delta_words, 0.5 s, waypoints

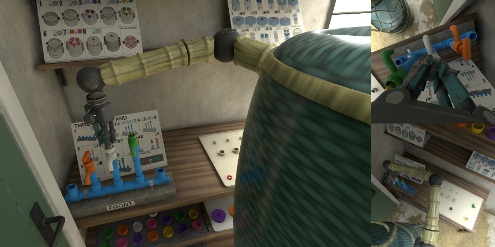R -308 416 646, 0 100 1, -92 0 39, 14. Base. Camera 722, -2 48 88, 100 4 0

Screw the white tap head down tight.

R down 1 cw 18 open 18 B500500500
